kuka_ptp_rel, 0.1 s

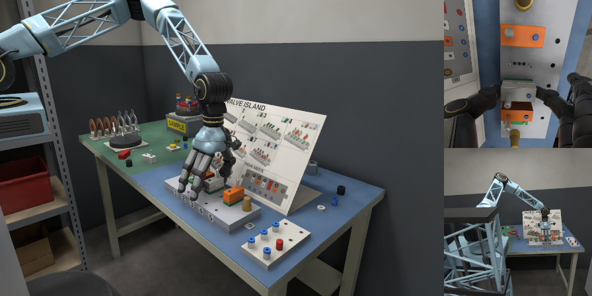R joints -4 62 -57 109 68 52 85, 555 -383 62, -2 -1 -100, -99 -11 2, 50, tips 0 -38 175, 30 95 177, 0 36 177, -30 96 176. Torso joints 594. Base. Camera 150 -1007 443, 54 77 -35, 82 -57 0

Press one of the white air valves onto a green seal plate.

PTP_REL {A1 -0.12, A2 -0.27, A3 -0.21, A4 0.09, A5 -0.26, A6 0.13, A7 0.11}
GRIP(35.8)
